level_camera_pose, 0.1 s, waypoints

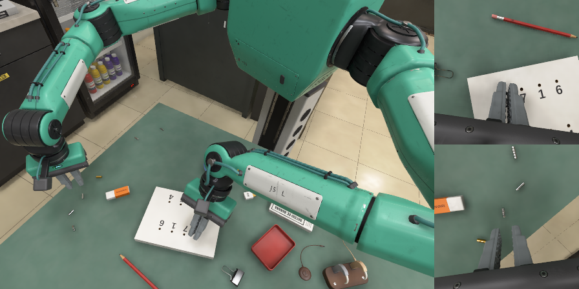R -334 567 319, -1 100 1, -90 -1 -45, 16. L -7 562 196, -27 87 -41, -84 -1 54, 4. Base. Camera 621, 6 77 64, 100 -8 0
R416642330499600501410499455016 L498640299473587459416499554004 B500500500

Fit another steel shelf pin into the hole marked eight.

R417649329499600501408499461016 L499644299472587460416498554000 B501501500
